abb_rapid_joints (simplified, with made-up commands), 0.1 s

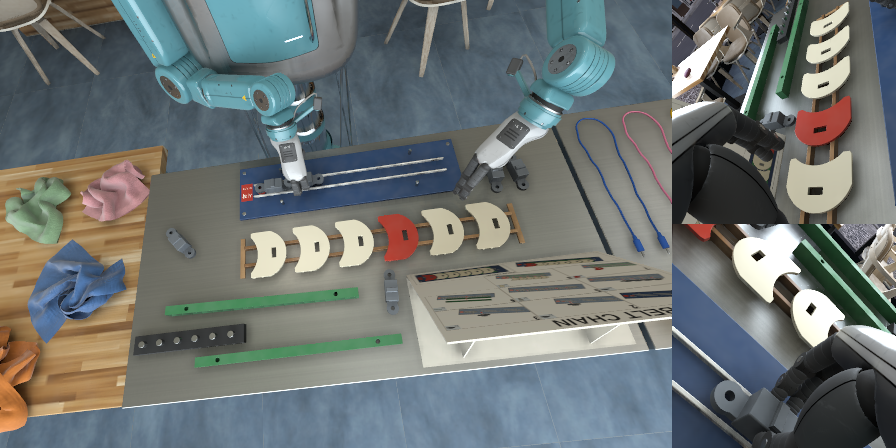R joints 14 2 -54 103 -13 -91 53, 341 11 44, -14 -1 -99, 99 0 -14, 23, tips 15 27 124, 21 64 125, 4 65 125. L joints 40 69 -48 88 103 -55 -52, 452 384 153, 0 0 -100, -59 81 0, 96, tips 15 12 123, 21 -106 124, 4 -106 125. Torso joints 437. Base. Camera 755 119 736, -38 -5 -93, 11 99 -10
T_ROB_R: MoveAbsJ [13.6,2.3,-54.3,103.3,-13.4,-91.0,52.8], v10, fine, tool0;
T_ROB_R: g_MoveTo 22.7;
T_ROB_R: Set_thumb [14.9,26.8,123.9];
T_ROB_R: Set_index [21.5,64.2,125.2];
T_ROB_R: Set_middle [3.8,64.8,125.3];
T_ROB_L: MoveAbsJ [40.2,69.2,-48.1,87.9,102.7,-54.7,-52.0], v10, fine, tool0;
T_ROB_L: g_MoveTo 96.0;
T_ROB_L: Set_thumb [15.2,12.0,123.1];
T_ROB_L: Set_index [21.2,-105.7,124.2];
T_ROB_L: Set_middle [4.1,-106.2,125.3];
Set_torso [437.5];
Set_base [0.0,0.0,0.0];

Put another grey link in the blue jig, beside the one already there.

T_ROB_R: MoveAbsJ [13.5,2.6,-54.2,102.8,-13.3,-90.2,52.9], v40, fine, tool0;
T_ROB_R: g_MoveTo 8.1;
T_ROB_R: Set_thumb [16.9,42.8,119.9];
T_ROB_R: Set_index [20.5,54.2,122.2];
T_ROB_R: Set_middle [4.1,60.5,123.8];
